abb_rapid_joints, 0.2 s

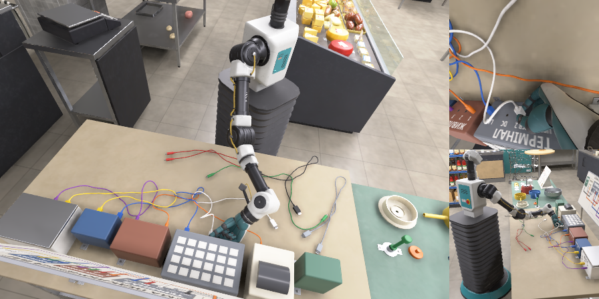R joints 34 25 49 -28 -81 -86, 436 -640 45, -20 -98 -7, 6 6 -100, 0, tips 16 37 124, 16 57 125, 7 45 62, -10 43 55, -23 42 50. Torso joints 328. Base. Camera 688 -861 910, -48 45 -75, 62 78 7
MoveAbsJ [34.5,25.3,49.2,-28.3,-80.7,-86.0], vmax, fine, tool0;
g_MoveTo 0.0;
Set_thumb [16.1,36.7,124.1];
Set_index [15.9,57.2,125.4];
Set_middle [6.8,44.8,62.5];
Set_ring [-10.5,43.0,55.5];
Set_little [-22.5,42.1,50.4];
Set_torso [327.8];
Set_base [0.0,0.0,0.0];

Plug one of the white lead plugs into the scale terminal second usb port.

MoveAbsJ [34.8,25.4,48.7,-28.4,-80.2,-86.1], vmax, fine, tool0;
Set_thumb [18.0,60.7,113.7];
Set_index [20.8,32.7,113.9];
Set_middle [6.6,44.9,63.1];
Set_ring [-9.8,42.9,55.8];
Set_little [-22.2,42.2,50.5];
